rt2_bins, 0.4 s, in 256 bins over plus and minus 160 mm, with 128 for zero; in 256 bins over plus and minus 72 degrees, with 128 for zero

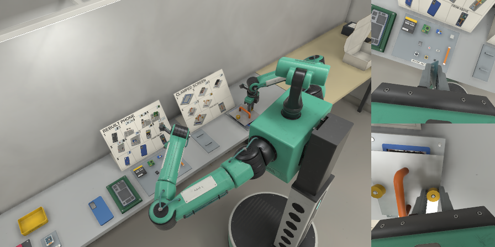R 470 -353 43, 1 0 -100, 8 -100 0, 26. L 486 330 235, 41 0 -91, -1 -100 0, 11. Base. Camera -288 865 1357, 54 -45 -71, -71 -70 -9

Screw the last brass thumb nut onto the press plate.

0 128 128 127 127 128 45 255 128 128 128 128 128 128 232 128 128 128
